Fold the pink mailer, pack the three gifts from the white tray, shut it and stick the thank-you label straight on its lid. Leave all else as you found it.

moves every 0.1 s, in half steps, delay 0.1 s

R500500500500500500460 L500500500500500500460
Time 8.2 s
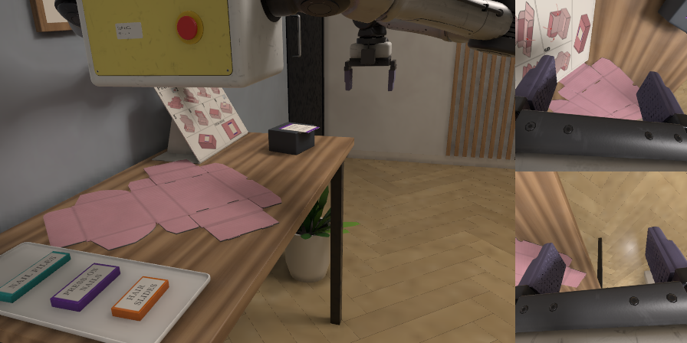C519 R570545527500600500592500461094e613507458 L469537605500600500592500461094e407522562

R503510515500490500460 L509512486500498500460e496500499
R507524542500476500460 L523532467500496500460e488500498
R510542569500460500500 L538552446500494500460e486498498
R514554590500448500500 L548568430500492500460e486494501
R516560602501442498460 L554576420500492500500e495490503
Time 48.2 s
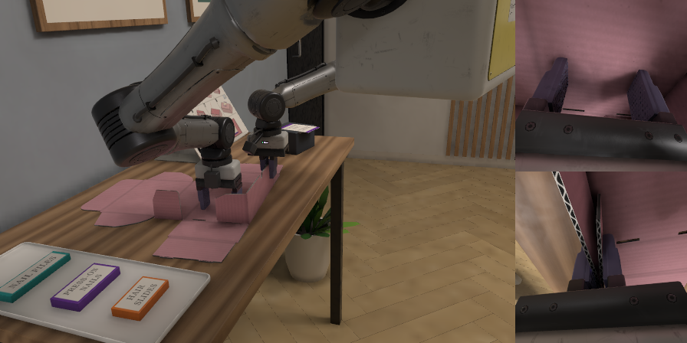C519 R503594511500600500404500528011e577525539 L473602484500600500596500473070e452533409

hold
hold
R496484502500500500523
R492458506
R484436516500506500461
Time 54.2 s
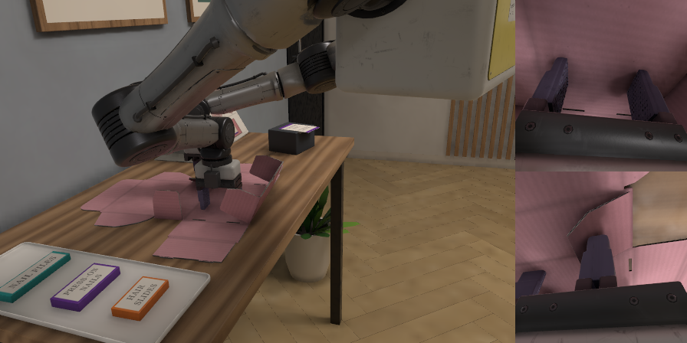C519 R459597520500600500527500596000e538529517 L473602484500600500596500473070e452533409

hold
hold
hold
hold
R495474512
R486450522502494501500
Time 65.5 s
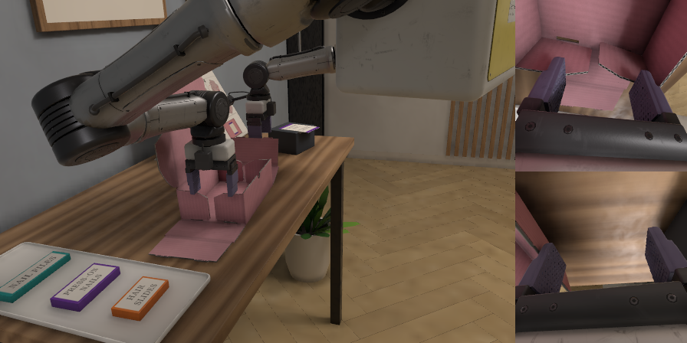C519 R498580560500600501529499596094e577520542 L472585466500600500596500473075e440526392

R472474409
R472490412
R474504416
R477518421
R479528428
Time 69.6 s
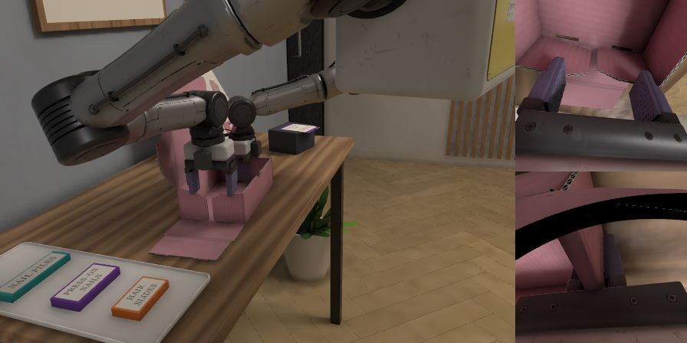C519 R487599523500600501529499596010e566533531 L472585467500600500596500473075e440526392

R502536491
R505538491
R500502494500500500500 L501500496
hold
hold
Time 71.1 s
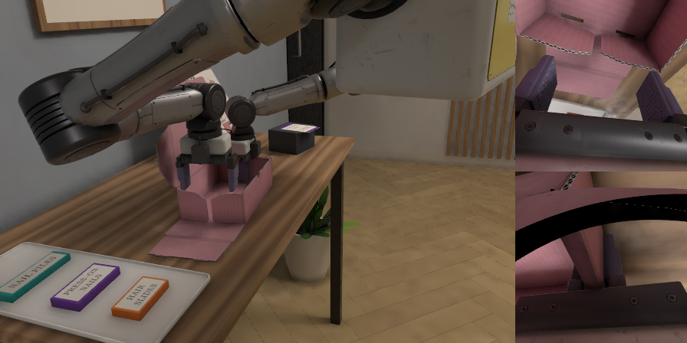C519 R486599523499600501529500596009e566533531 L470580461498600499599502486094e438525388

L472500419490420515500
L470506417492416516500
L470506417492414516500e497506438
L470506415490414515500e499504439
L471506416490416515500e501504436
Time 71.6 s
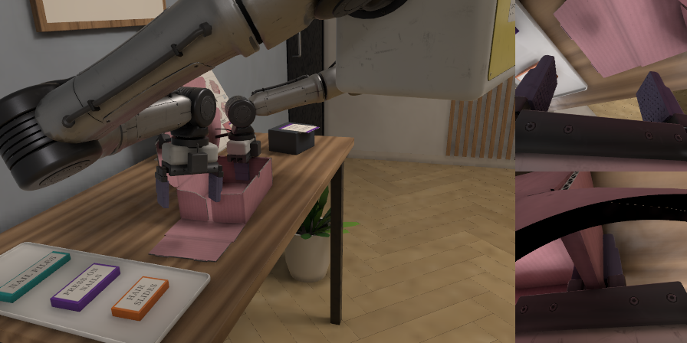C519 R486599523499600501529500596009e566533531 L462580440490599486582516555094e437526372

L473510417490418515500
L473514417491422514500
L476534423494444510500
L478560430495468506500
L486572452497486503500
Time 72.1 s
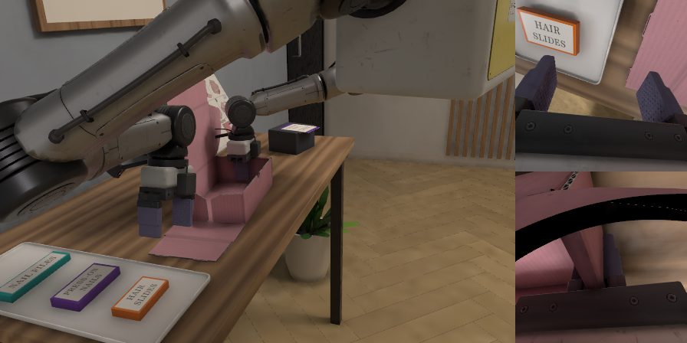C519 R486599523499600501529500596009e566533531 L455585419491596473531528591094e438528354

L493568474
L498552490
L500534497
L500514500
hold
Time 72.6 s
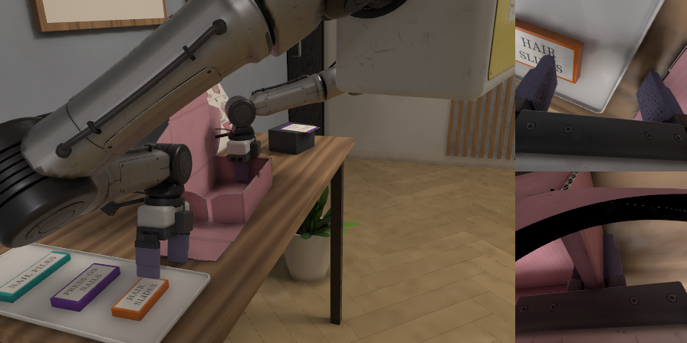C519 R486599523499600501529500596009e566533531 L454599414492596472527529592094e442532349

L500500497
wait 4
L498500499
hold
hold
hold
L502502504
L504504508
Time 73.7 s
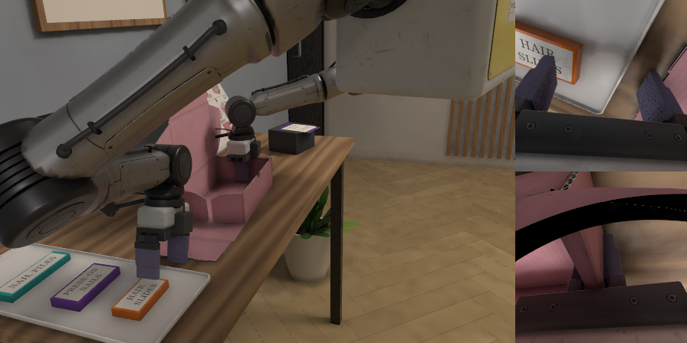C519 R486599523499600501529500596009e566533531 L453599414492596472527529592093e442532350

L504504514
L504504514
L505504512
L504502508
L503494505e495494506
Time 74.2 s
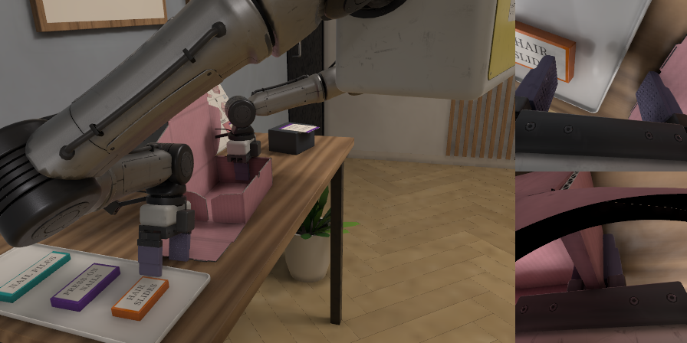C519 R486599523499600501529499596009e566533531 L454599416492596472527529592092e442533352

L503484505
L502476507
L502472510
L504464511
L504456514
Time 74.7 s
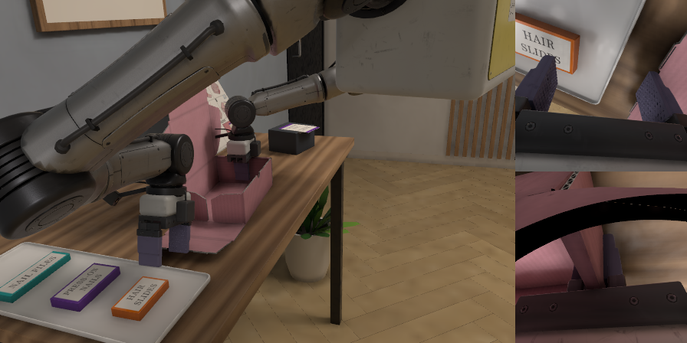C519 R486599523499600501529499596009e566533531 L454594417492595471527530591093e440531352

L506452518
L508452522
L508454525
L510454529e487486528
L512450536e479472540
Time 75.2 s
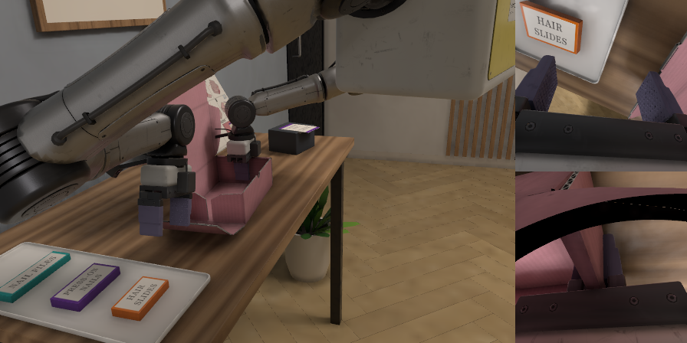C519 R486599523499600501529500596009e566533531 L455583421492596472527530592093e438528355

L510452535e474456543
L500470500e477452509
L488496456e488466461
L481536429e503490432
R504514495500500497500 L481572432e514510436
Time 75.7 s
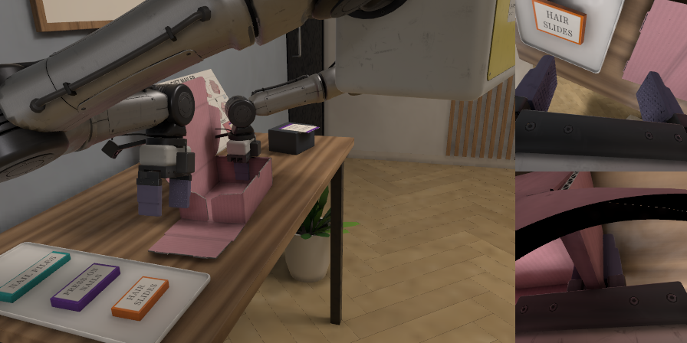C519 R486599523499600501529500596009e566533531 L455575420492596472527529592094e433519358

L489592457e517524467
L497594485
L502576501
L503550505
L502524507e511520509
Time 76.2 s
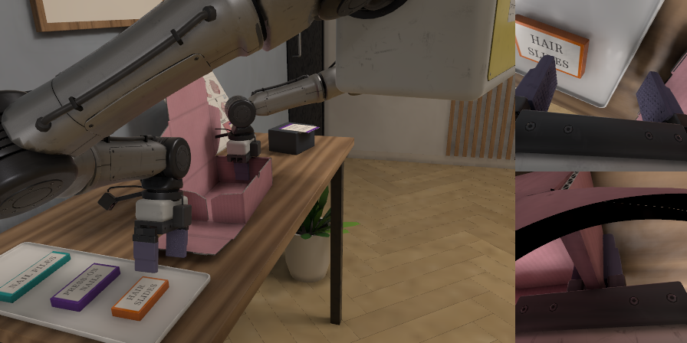C519 R486599523499600501529500596009e566533531 L453597414492596472527529592094e437525351

L504508511503500500500
L504498514514500496500
L504488514524500494500
L507460519528500492500
L510432532528500492500
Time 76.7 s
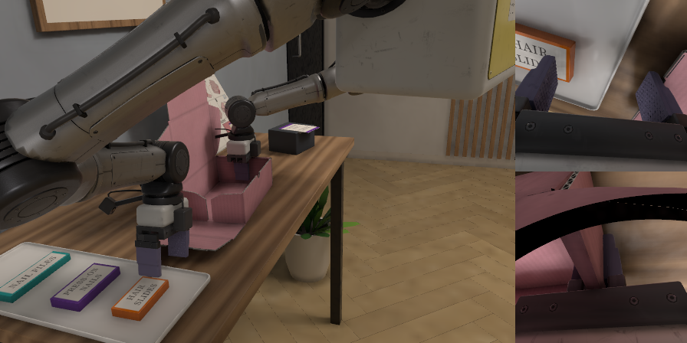C519 R486599523499600501529499596009e566533531 L454597416495598482528519594092e439527350

L516424550525500492500
L521430565524500494500
L526436582
L529442590
L529456593e490504599
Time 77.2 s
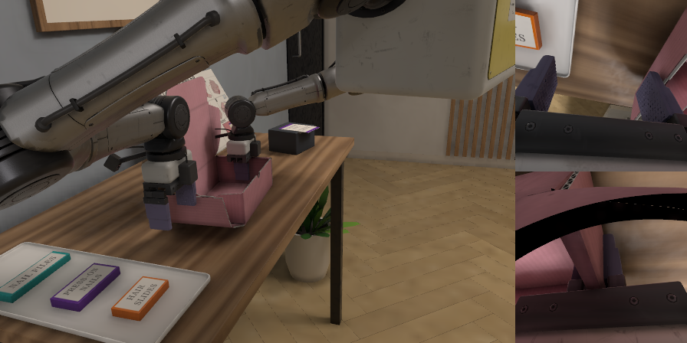C519 R486599523499600501529499596009e566533531 L459579432500600500529500596093e437524351

L528472588
L526490584
L526502582
L523516572
L521528565
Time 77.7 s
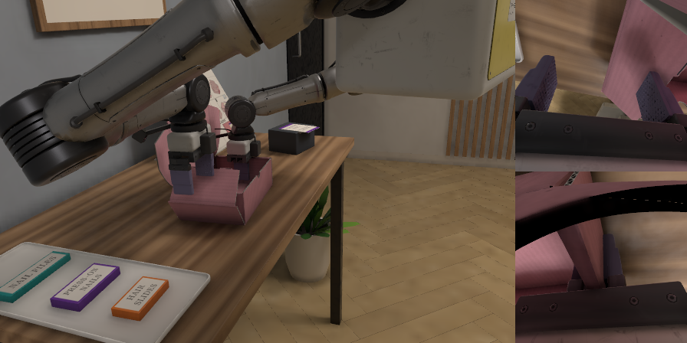C519 R486599523499600501529500596009e566533531 L465575455500600500528500596093e437527376

L519536555
L515536547
L511538530
L506538518e511510517
L503538505
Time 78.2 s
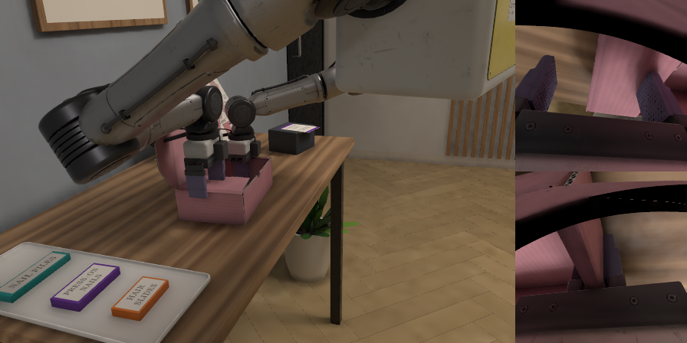C519 R486599523499600501529500596009e566533531 L469584467500600500528500596094e443532390

L501536498
L499536492
L497532487
L499522489
L499510492500500500500
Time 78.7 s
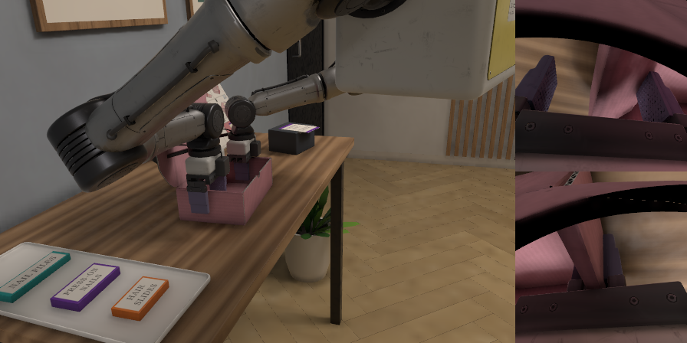C519 R486599523499600501529500596009e566533531 L469591467500600500529500596094e445535390

hold
hold
L500512497498500499460
L500520497498500499460
L503524497500500500460
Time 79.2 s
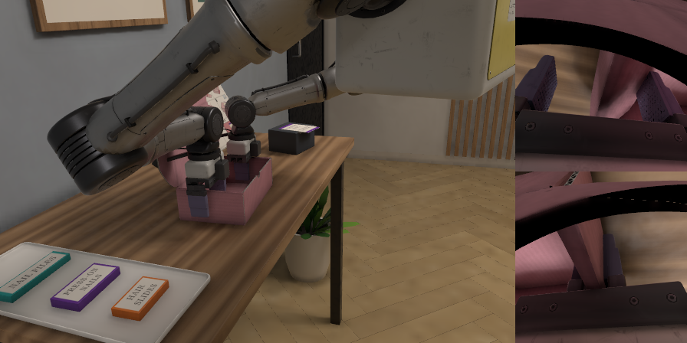C519 R486599523499600501529500596009e566533531 L469593467500600501529499596094e445535389

L503520497
L501514496499500502460
L500508497497500500460
L500504497498500499460
L500500497500500500460
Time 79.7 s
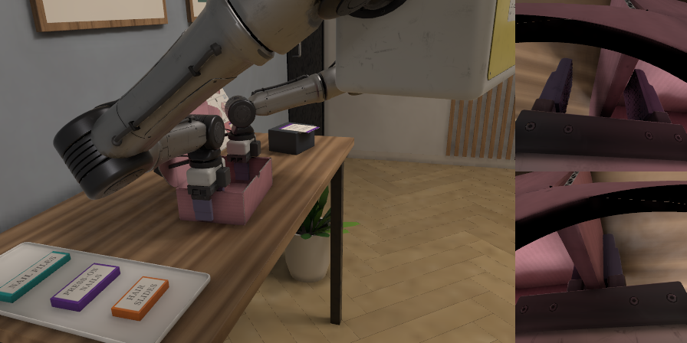C519 R486599523499600501529500596009e566533531 L469597467500600500529500596056e447537389

L500500494500500500460
L500500494500500500460
R504514498 L498500493497500500465
L496500489
L498500490
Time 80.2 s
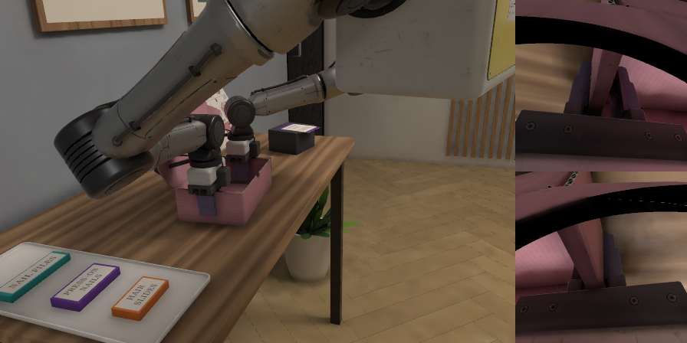C519 R486599522499600500528500596009e565533531 L470597468501600501528499596024e447537389

L500500494
hold
hold
L502510501500502500497
L502516501
L502524501
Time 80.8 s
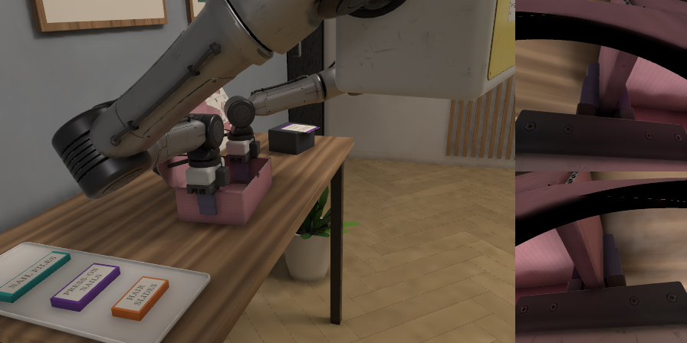C519 R486599523499600500528500596009e565533531 L469597466500600500528500596009e446537389

L502530501
L502536501502500501509
L503538500
L503528500
L503532500
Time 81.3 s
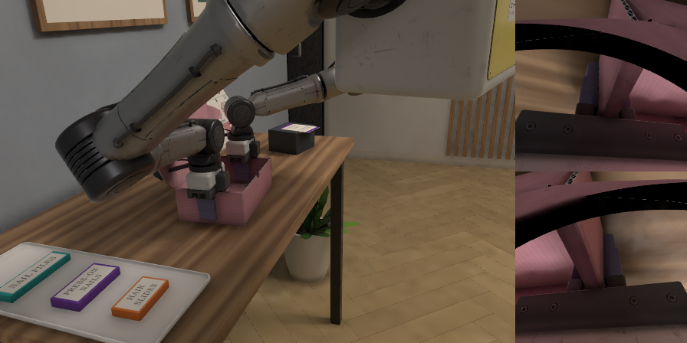C519 R486599523499600500528500596009e565533531 L469599467499600500528500596010e447538389

L504534498
L504538498
L504540498
L504542498500500497509
hold
hold
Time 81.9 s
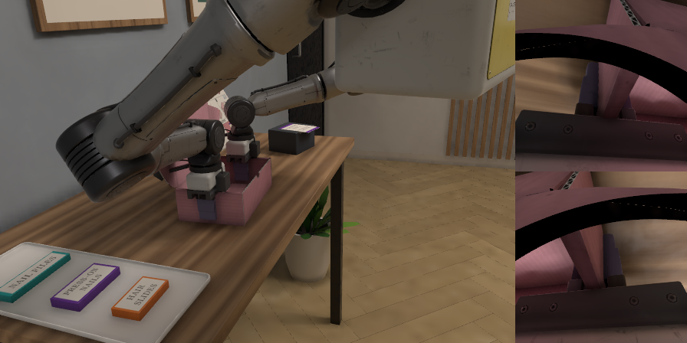C519 R486599523499600500528500596009e565533531 L469600467499600500528500596010e448538389

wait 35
R506514500500500497540 L504538498498500499540
R506510500500500497540 L504522498498500499540e500500503
R506506500500500497540 L504502498498500499540
R506498500500500497540 L504490498500500497540
R504488498498500499540 L503484500501502498540
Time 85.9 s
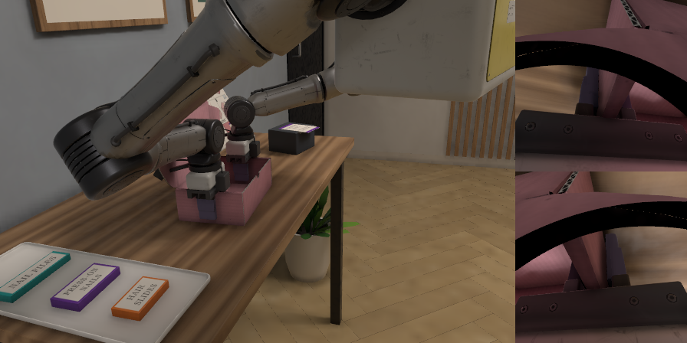C519 R486599523499600500528500596019e565533531 L469599467500600500528500596014e447538390

R501488498500500500533 L500486500500502500537
R500494500500500500500 L499494502500500500500
hold
hold
hold
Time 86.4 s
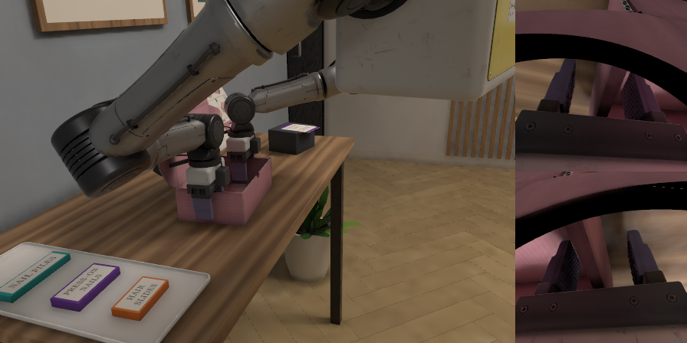C519 R487597523500600500528500596056e566532532 L469597467500600500529500596056e446536389

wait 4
R498504499 L502504501
hold
R500504500
hold
hold
